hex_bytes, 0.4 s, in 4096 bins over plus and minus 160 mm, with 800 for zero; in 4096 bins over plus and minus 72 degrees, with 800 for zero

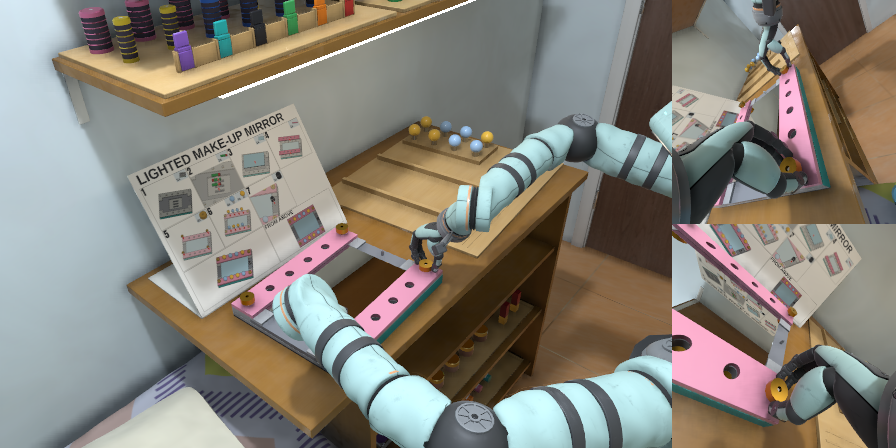R 147 707 894, 0 100 1, -56 0 83, 23, tips 7 22 104, 18 60 105, 3 57 105. L -32 707 675, 0 100 -1, -23 -1 -97, 23, tips 19 -21 104, 18 -56 105, 3 -56 105. Base. Camera 754, -3 56 83, 100 5 0

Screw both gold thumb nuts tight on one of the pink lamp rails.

8017FF7F8806805623A1880E7D37FF8008077FF7FF8147FF8037F67F38017FD4159997C38387FC7F57A78017FE7C27FF800800800
